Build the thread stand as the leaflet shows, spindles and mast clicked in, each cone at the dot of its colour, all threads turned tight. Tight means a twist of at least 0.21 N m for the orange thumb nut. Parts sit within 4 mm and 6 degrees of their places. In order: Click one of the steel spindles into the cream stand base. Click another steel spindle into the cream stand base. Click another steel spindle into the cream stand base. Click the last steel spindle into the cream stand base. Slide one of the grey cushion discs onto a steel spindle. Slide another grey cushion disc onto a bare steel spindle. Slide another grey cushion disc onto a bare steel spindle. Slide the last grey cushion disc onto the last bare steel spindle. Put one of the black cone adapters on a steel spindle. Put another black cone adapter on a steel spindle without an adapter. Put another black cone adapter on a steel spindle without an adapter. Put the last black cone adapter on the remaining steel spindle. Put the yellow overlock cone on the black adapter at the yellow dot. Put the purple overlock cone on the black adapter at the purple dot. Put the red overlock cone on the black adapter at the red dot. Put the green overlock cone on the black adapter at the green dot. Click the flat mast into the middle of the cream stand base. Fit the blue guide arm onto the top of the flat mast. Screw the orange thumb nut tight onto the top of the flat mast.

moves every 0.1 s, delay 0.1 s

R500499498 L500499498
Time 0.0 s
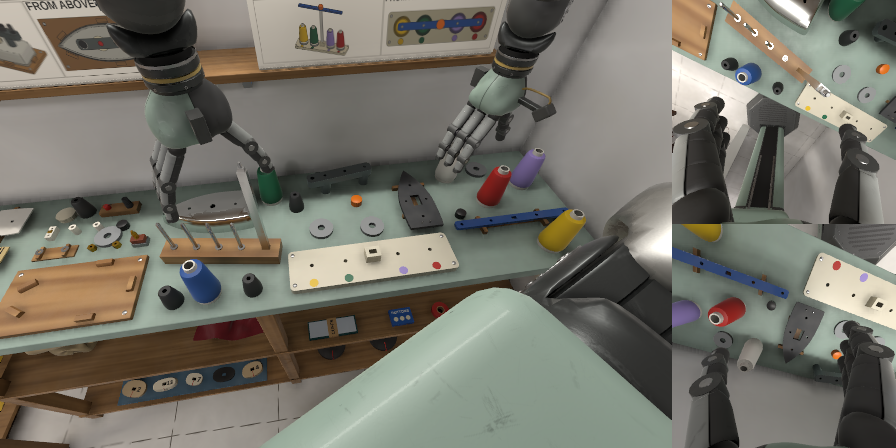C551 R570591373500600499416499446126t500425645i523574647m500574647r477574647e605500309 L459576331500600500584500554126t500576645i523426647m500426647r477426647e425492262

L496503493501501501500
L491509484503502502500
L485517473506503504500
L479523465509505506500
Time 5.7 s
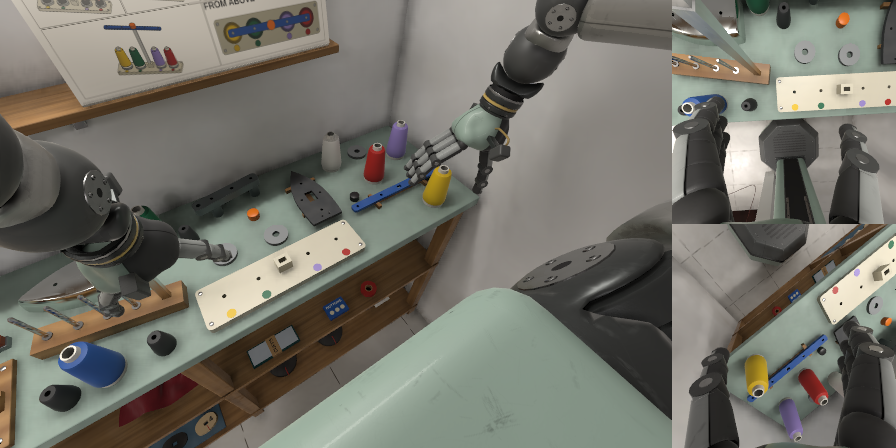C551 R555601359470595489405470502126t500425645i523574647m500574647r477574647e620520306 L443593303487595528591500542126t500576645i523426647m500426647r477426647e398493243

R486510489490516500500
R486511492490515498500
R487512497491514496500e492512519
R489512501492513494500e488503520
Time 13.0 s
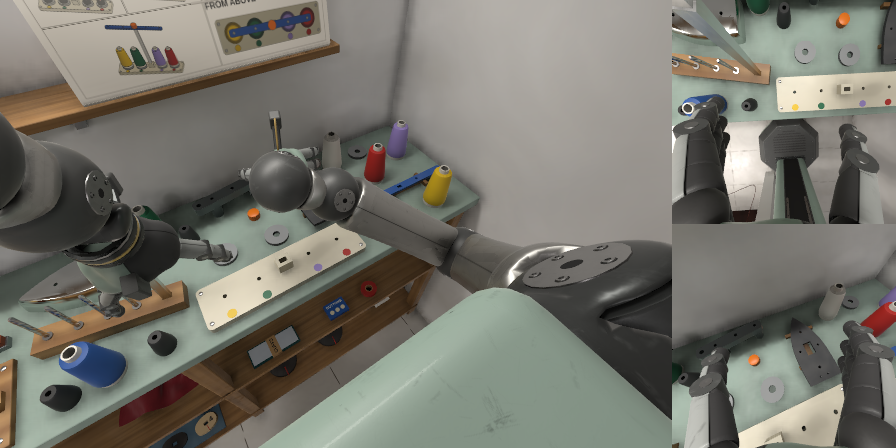C551 R474599367482558580598500522126t500425645i523574647m500574647r477574647e559615325 L444593303487595528591500542126t500576645i523426647m500426647r477426647e399493243

Re486513485
hold
hold
hold
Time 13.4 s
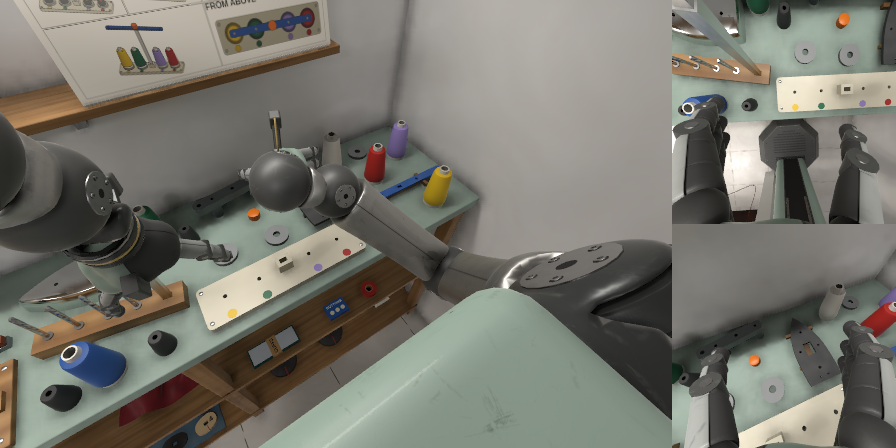C551 R474599367482558580598500522126t500425645i523574647m500574647r477574647e554621319 L444593303487595528591500542126t500576645i523426647m500426647r477426647e399493243

hold
Li500499500r500499500
Li500492496r500492496
Li500484492r500484492
Li500481489r500481489
Li500485491r500485491
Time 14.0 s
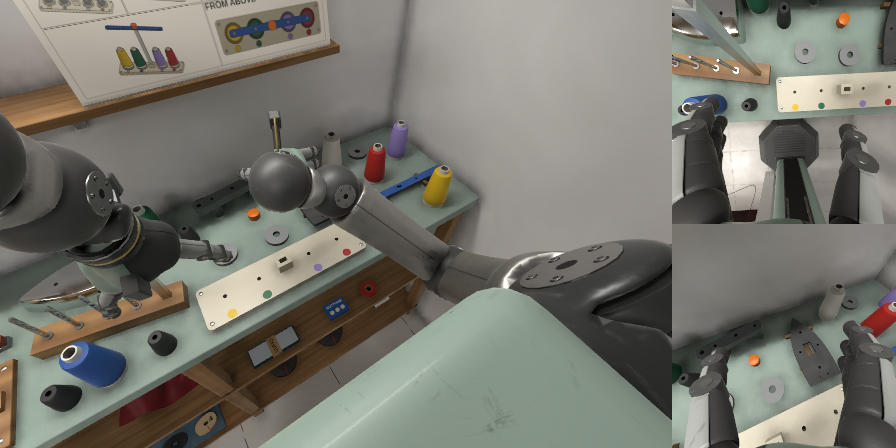C551 R474599367482558580598500522126t500425645i523574647m500574647r477574647e554621319 L444593303487595528591500542126t500576645i523419643m500426647r477419643e399493243

Li500487491r500487491
Li500490493r500490493
hold
hold
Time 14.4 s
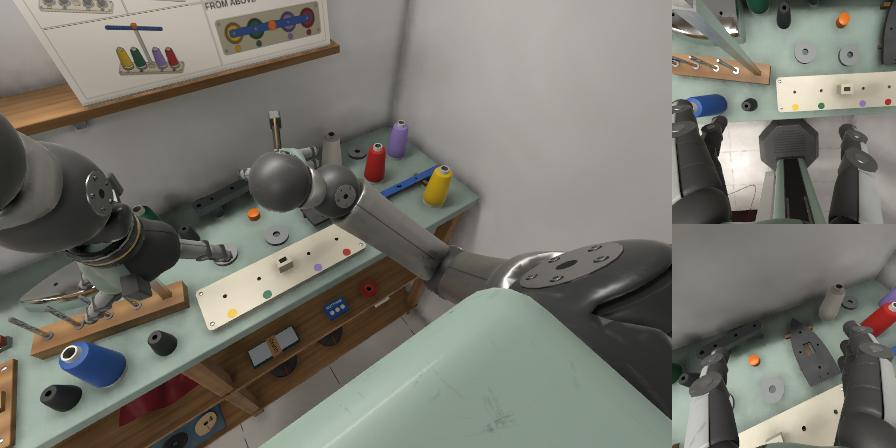C551 R474599367482558580598500522126t500425645i523574647m500574647r477574647e554621319 L444593303487595528591500542126t500576645i523400631m500426647r477400631e399493243

L492503497500501500500t500497500m500503500
L483506495500502500500t500493500m500507500
L478508494500502500500t500491500i500498498m500509500r500498498
L477507494500502500500t500490500m500510500
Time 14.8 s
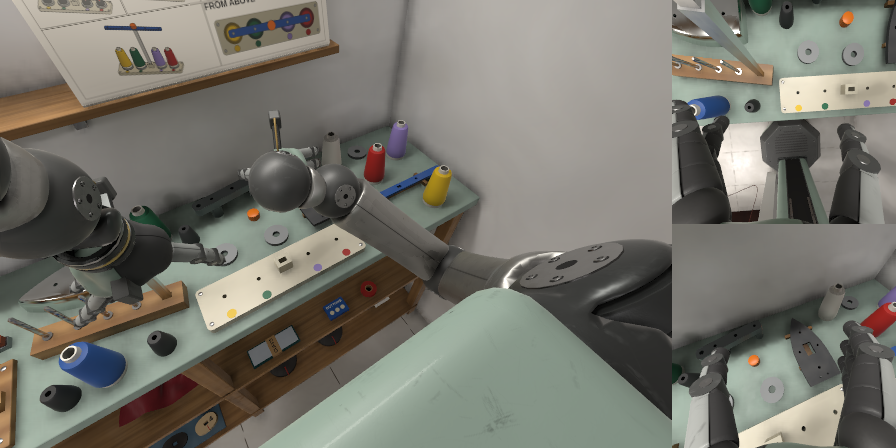C551 R474599367482558580598500522126t500425645i523574647m500574647r477574647e554621319 L440595302488595528591500540125t500572645i523399631m500430647r477399631e395494241

L478505495500502500500t500490500m500510500
L478505495500502500500t500492500m500511500
L478504494499503500500t500494500m500511500
L478504494499503500500t500494500m500511500
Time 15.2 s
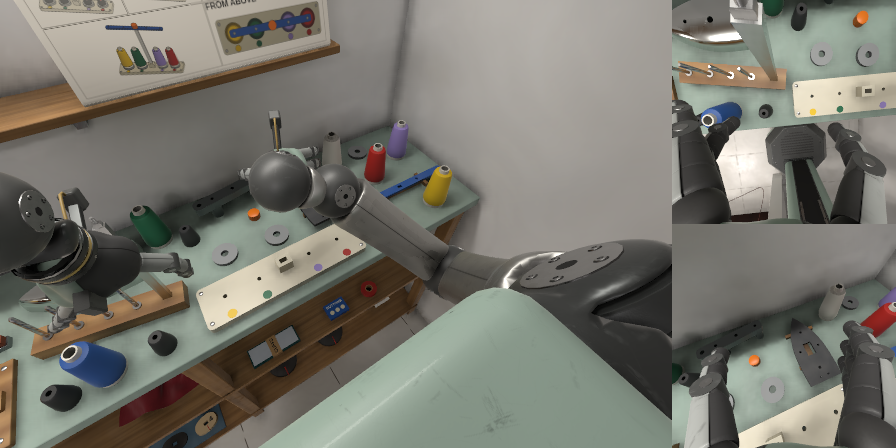C551 R474599367482558580598500522126t500425645i523574647m500574647r477574647e554621319 L431598301489595528593500538101t500561646i523400631m500443647r477400631e388498235

L478503495500503500500t500494499m500511500e487507482
L478502494500503500500t500493499m500511500
L478501493500503500500t500492499m500511500
L479502492500503500500t500491500m500512500
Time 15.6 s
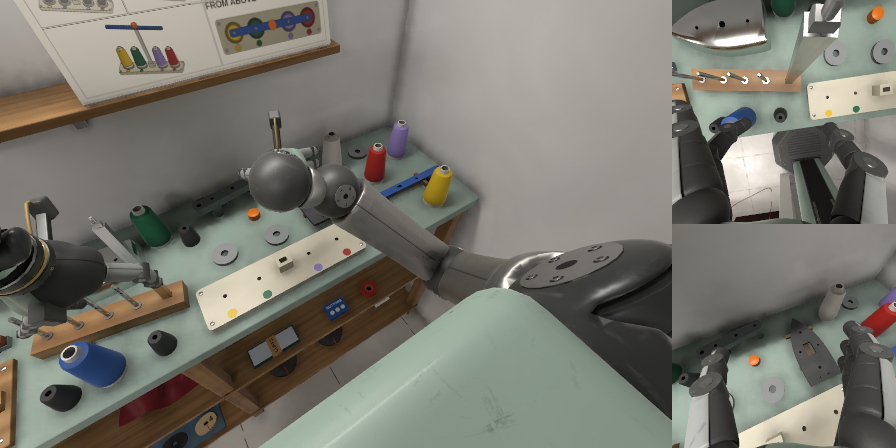C551 R474599367482558580598500522126t500425645i523574647m500574647r477574647e554621319 L420599298491596528594500533081t500554645i523400631m500456647r477400631e382502227

L479503492500503500500t500491500m500512500
L478503491500504500500t500491500m500512500
L479503490499504500500t500491500m500512500
L479503490499503500500t500491500m500506500
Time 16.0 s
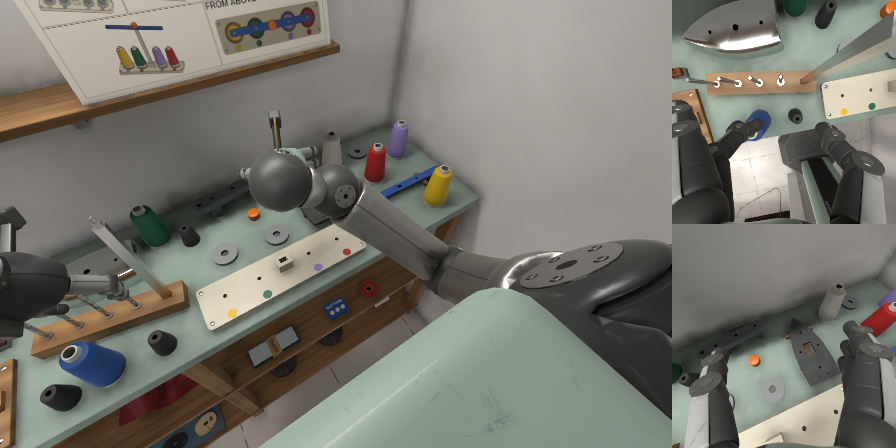C551 R474599367482558580598500522126t500425645i523574647m500574647r477574647e554621319 L411601295492596528596499528058t500545645i523400631m500470647r477400631e376507218

L480503491500503500500t500490500m500505500e493508481
L480504490500503500500t500489500e494509482
L480505490500504501500t500488500e491516483
L480506491499504500500t500498499m500502499e489521484
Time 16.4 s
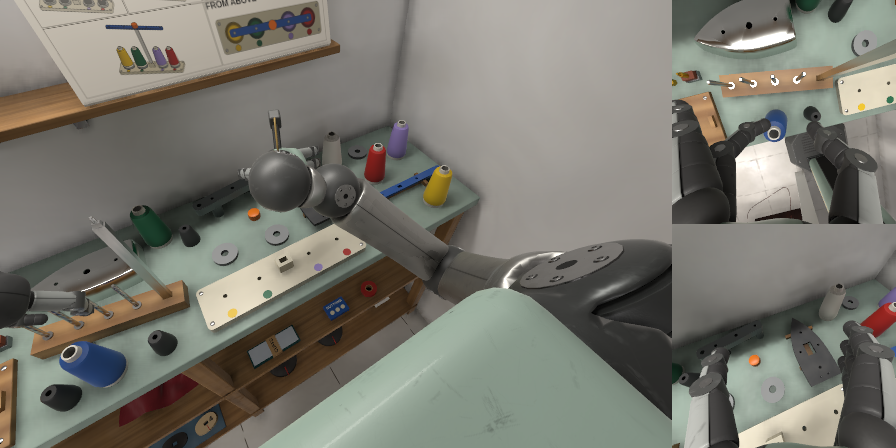C551 R474599367482558580598500522126t500425645i523574647m500574647r477574647e554621319 L400603291494596528597499522038t500533645i523400631m500478647r477400631e372513207

L480507491499503500500t500494498i500499499m500511496r500499499e491519485
L480508492500503500500t500498500i500498498m500500499r500498498
L481509493500503501500t500496500m500497501
L481509494500503501500t500497501
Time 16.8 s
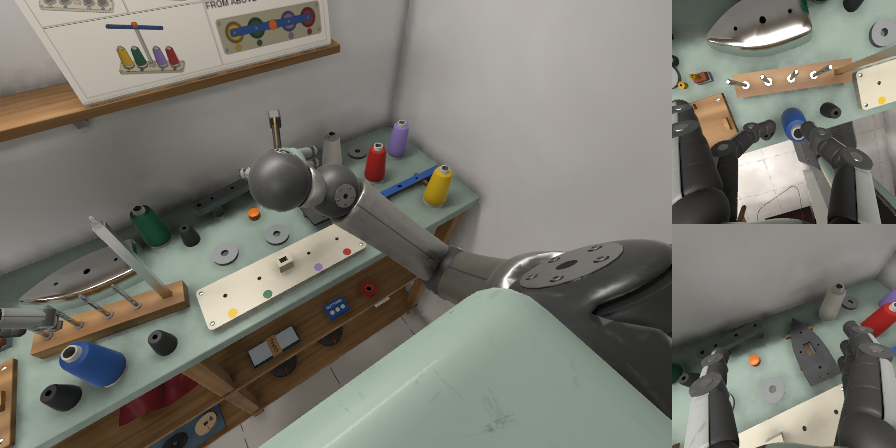C551 R474599367482558580598500522126t500425645i523574647m500574647r477574647e554621319 L393606288496596527598499518027t500528644i523400632m500483645r477400632e369519201

L481510495499503500500t500499500m500501500
L482512495499503500500t500493498i500499499m500511496r500499499
L482513496500503500500t500499500i500497497m500499500r500497497e495517493
L482513497500503500500t500499500i500497497m500500501r500497497e495518494
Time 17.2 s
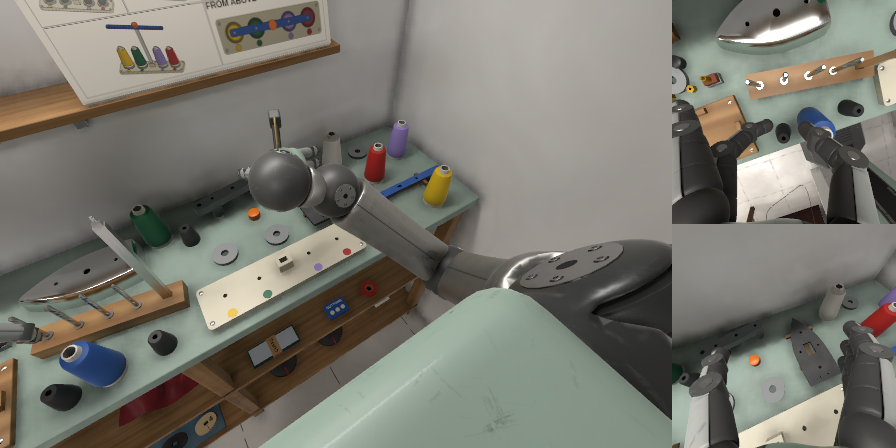C551 R474598367482558580598500522126t500425645i523574647m500574647r477574647e554621319 L384611286497596526599500513025t500525644i523401632m500482645r477401632e368524197

L483514498500503500500m500494502e497512497
L484514500500503501500t500500501i500497498r500497498
L485515501500502501500
L486517501500502500500i500496497r500496497
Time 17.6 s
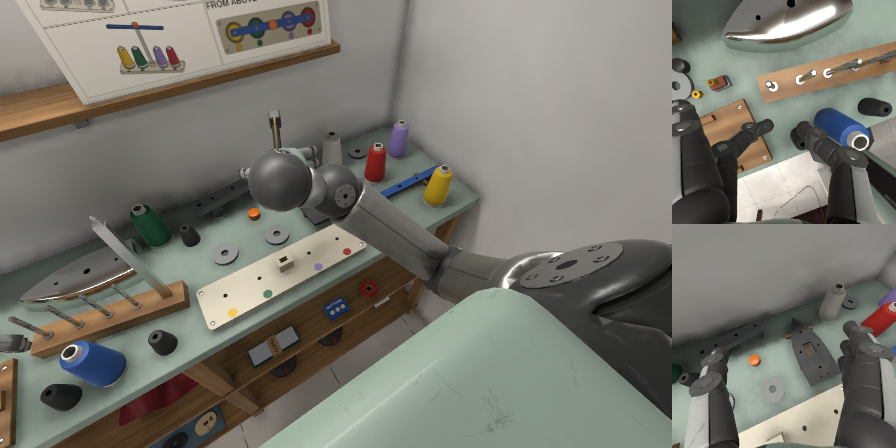C551 R474599367482558580598500522126t500425645i523574647m500574647r477574647e554621319 L375618285498596526600500508027t500524645i523400632m500479646r477400632e366531195

L488517501500502500500
L490516502500502500500i500499499m500499500r500499499
L494512502
L499507501
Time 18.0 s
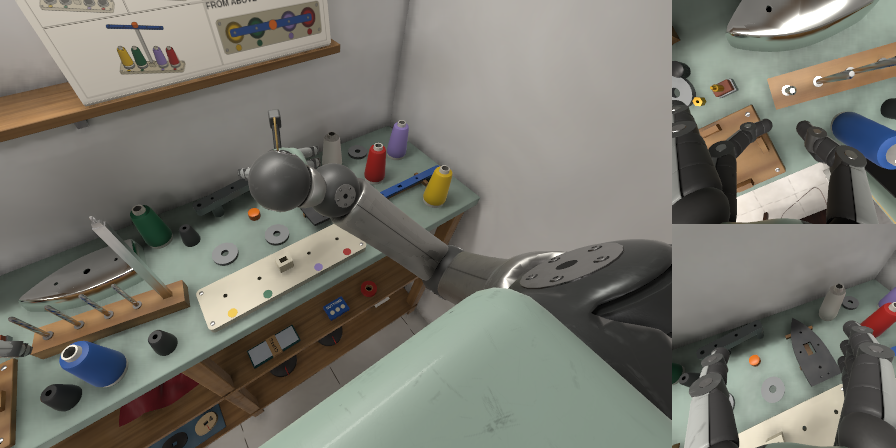C551 R474598367482558580598500522126t500425645i523574647m500574647r477574647e554621319 L370625286499597526600499505027t500524645i523398630m500479646r477398630e365533196

Li500498498r500498498
hold
L501499500
hold
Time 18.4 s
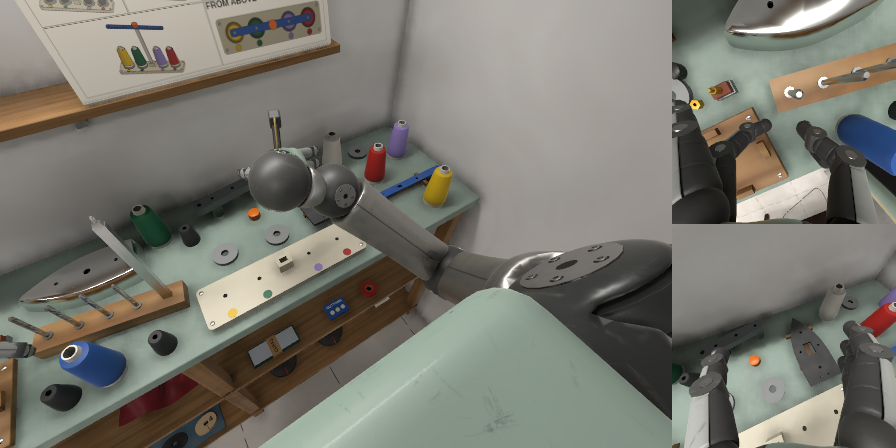C551 R474598367482558580598500522126t500425645i523574647m500574647r477574647e554621319 L369627286499597526600500505028t500524645i523399631m500478646r477399631e365534197

hold
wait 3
L502498500
L503498500
hold
